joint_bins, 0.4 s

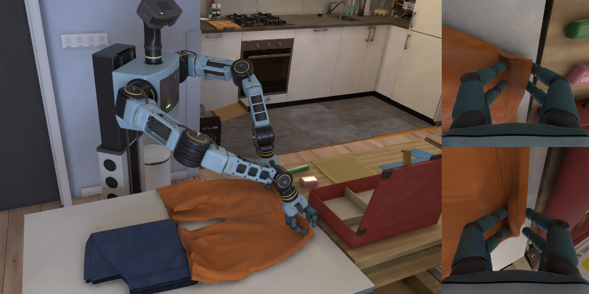R joints 75 28 -100 54 78 -40 -2, 691 -212 810, 49 12 -86, 69 55 47, 24, tips 18 -20 131, 19 20 131, -19 20 131, -19 -20 131. L joints 93 3 -127 72 -88 55 107, 535 25 804, 20 6 -98, 79 58 20, 27, tips 19 22 131, 19 -21 131, -19 -21 131, -19 22 131. Torso joints 695. Base. Camera 646 -1332 1677, -21 86 -47, 97 26 4

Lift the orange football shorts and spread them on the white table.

128 118 131 115 132 126 122 64 129 126 128 128 129 128 128 129 128 128 127 128 125 128 130 117 131 129 117 67 128 128 128 128 127 128 128 128 128 128 129 128 128 128 128 128
